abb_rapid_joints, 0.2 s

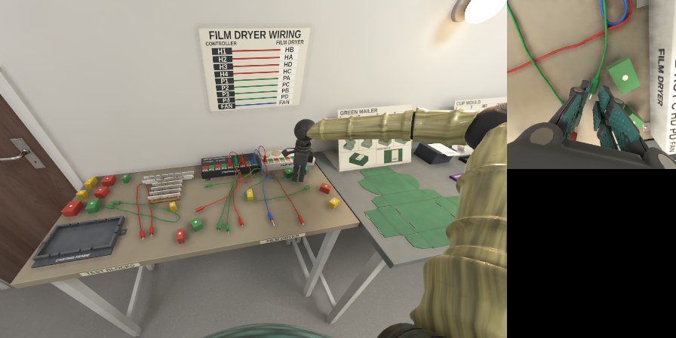R joints 120 59 46 102 102 72 -19, 725 -423 37, -2 -2 -100, 81 -59 0, 18. Torso joints 599. Base. Head -17 38. Camera 133 -26 610, 75 -23 -61, -29 -96 0
MoveAbsJ [120.1,58.6,46.4,101.8,101.7,71.9,-18.7], vmax, fine, tool0;
g_MoveTo 17.9;
Set_torso [599.2];
Set_base [0.0,0.0,0.0];
Set_head [-16.9,37.9];

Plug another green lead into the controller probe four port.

MoveAbsJ [119.2,58.4,46.0,101.7,101.1,70.8,-18.6], vmax, fine, tool0;
